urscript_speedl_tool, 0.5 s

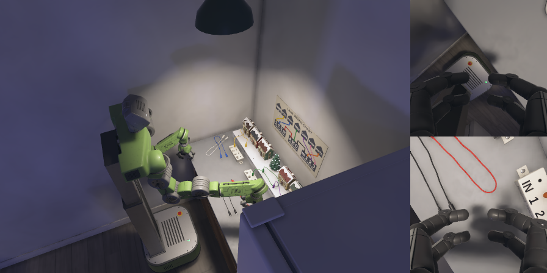R 179 1428 817, -10 98 17, 99 12 -11, 25, tips 19 -21 131, 18 20 131, -18 21 131, -18 -21 131. L -236 1480 1248, -1 100 0, 95 1 -32, 25, tips 18 20 131, 18 -21 131, -18 -21 131, -18 21 130. Base. Camera 1532, -5 71 70, 100 7 0

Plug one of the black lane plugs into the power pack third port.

speedl(in_tool([0.021, -0.157, 0.129, 0.09, -0.40, -0.74]), a=5) # right
rq_move(205) # right
set_thumb([0.000, 0.000, 0.000]) # right
set_index([0.000, 0.000, 0.000]) # right
set_middle([0.000, 0.000, 0.000]) # right
set_ring([0.000, 0.000, 0.000]) # right
speedl(in_tool([0.001, -0.001, 0.000, 0.00, 0.00, 0.00]), a=5) # left
rq_move(204) # left
set_thumb([0.000, 0.000, 0.000]) # left
set_index([0.000, 0.000, 0.000]) # left
set_middle([0.000, 0.000, 0.000]) # left
set_ring([0.000, 0.000, 0.000]) # left
set_base([0.000, 0.000, 0.000])
